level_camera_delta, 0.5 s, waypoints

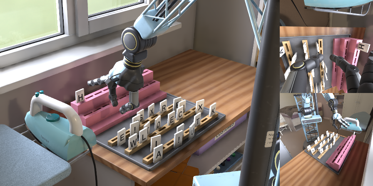R -58 662 1255, -23 95 22, -68 -32 66, 18, tips 0 -20 176, 30 127 155, 0 21 179, -30 127 155. Camera 823, 1 44 90, 100 -2 0

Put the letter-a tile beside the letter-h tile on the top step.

R638564388496505496499t500500500i500501499m500500500r500501499
